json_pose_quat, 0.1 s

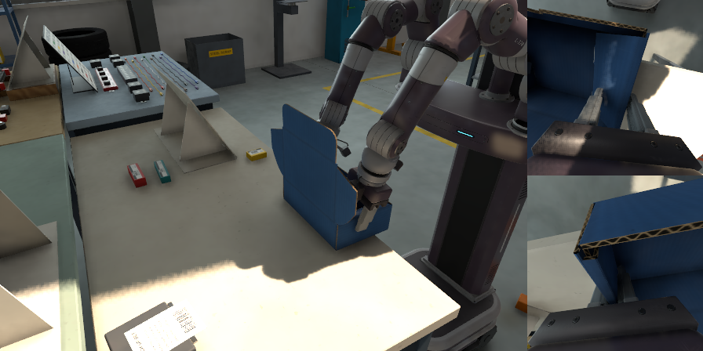R 523 -133 827, 41 0 -91, 0 100 0, 13. L 522 94 862, 10 -19 -98, 1 98 -19, 44. Base. Camera 1014 622 1404, -37 -77 -52, -89 45 -3
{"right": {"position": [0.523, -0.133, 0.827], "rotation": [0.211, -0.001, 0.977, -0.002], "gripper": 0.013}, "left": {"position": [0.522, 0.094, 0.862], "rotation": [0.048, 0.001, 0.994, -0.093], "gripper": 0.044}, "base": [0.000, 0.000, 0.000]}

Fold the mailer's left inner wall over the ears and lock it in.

{"right": {"position": [0.523, -0.132, 0.827], "rotation": [0.213, -0.002, 0.977, -0.001], "gripper": 0.009}, "left": {"position": [0.521, 0.095, 0.844], "rotation": [0.083, 0.003, 0.996, -0.033], "gripper": 0.039}}
